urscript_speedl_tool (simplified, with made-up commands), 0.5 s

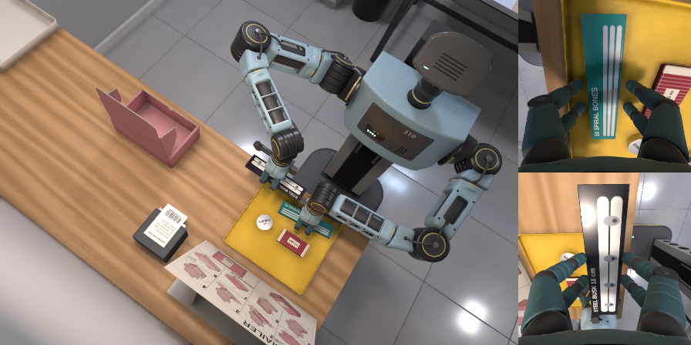R 158 1073 437, 0 100 0, 57 0 82, 45, tips 18 -31 130, 19 30 131, -19 30 131, -19 -31 131. L 278 1195 337, 0 100 0, -45 0 -89, 56, tips 19 36 131, 19 -36 131, -19 -36 131, -19 36 131. Base. Camera 1215, 9 92 38, 99 -10 0

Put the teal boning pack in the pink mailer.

right: speedl(in_tool([0.000, 0.000, 0.000, 0.00, 0.00, 0.00]), a=5)
right: rq_move(186)
right: set_thumb([0.000, 0.000, 0.000])
right: set_index([0.000, 0.000, 0.000])
right: set_middle([0.000, 0.000, 0.000])
right: set_ring([0.000, 0.000, 0.000])
left: speedl(in_tool([0.000, 0.000, 0.000, 0.00, 0.00, 0.00]), a=5)
left: rq_move(197)
left: set_thumb([0.000, -0.035, -0.005])
left: set_index([0.000, 0.045, -0.007])
left: set_middle([0.000, 0.043, -0.006])
left: set_ring([0.000, -0.043, -0.006])
set_base([0.000, 0.000, 0.000])
